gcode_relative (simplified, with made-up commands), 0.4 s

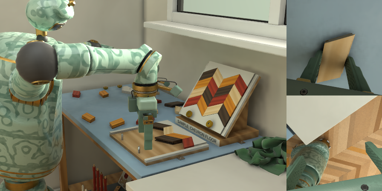R 417 -382 215, 0 0 -100, 0 -100 0, 110. L 555 437 16, 1 0 -100, -50 -87 0, 42. Base. Camera 280 -1358 628, 13 95 -29, 99 -13 0

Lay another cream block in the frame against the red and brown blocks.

T2 G91 G1 X-0.4 Y-17.7 Z39.7 A0.0 B0.0 C4.5 S29.7
